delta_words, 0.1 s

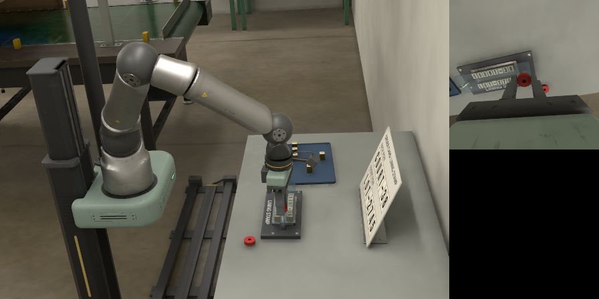R 64 895 1379, 0 100 0, -25 0 -97, 28. Base. Camera 977, -4 46 89, 100 9 0

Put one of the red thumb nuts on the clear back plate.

R down 3 close 28 B500500500
